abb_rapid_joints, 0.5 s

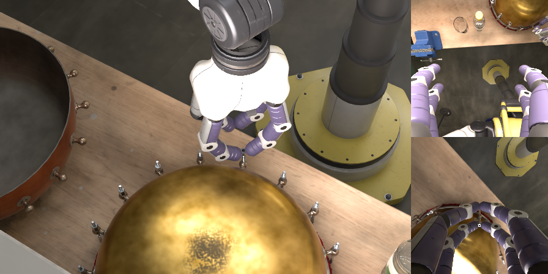R joints 113 13 -98 88 113 -88 -69, 664 1 123, 0 1 -100, -78 63 1, 0, tips 30 -10 234, 29 12 234, -29 15 235, -29 -16 235. L joints 153 47 -114 104 -45 104 -36, 491 353 400, 0 0 -100, 0 -100 0, 202, tips 29 117 235, 29 -117 235, -29 -117 235, -29 117 235. Torso joints 533. Camera 1131 300 1101, -38 -31 -87, -58 81 -3
T_ROB_R: MoveAbsJ [112.9,13.5,-98.5,87.6,112.5,-87.9,-69.2], vmax, fine, tool0;
T_ROB_R: g_MoveTo 0.0;
T_ROB_R: Set_thumb [29.5,-10.1,234.3];
T_ROB_R: Set_index [29.5,12.2,234.4];
T_ROB_R: Set_middle [-29.5,15.4,235.0];
T_ROB_R: Set_ring [-29.5,-16.2,235.0];
T_ROB_L: MoveAbsJ [152.7,46.6,-113.8,104.0,-44.7,104.1,-35.9], vmax, fine, tool0;
T_ROB_L: g_MoveTo 201.7;
T_ROB_L: Set_thumb [29.5,116.8,234.6];
T_ROB_L: Set_index [29.5,-116.7,234.6];
T_ROB_L: Set_middle [-29.5,-116.7,234.6];
T_ROB_L: Set_ring [-29.5,116.8,234.5];
Set_torso [532.6];

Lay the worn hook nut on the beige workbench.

T_ROB_R: MoveAbsJ [113.6,13.8,-98.0,88.5,112.9,-88.4,-68.0], vmax, fine, tool0;
T_ROB_R: Set_thumb [29.5,-7.3,233.2];
T_ROB_R: Set_index [29.5,8.7,233.0];
T_ROB_R: Set_middle [-29.5,9.4,232.8];
T_ROB_R: Set_ring [-29.5,-10.8,233.0];
T_ROB_L: MoveAbsJ [152.7,46.6,-113.8,104.1,-44.7,104.2,-35.8], vmax, fine, tool0;
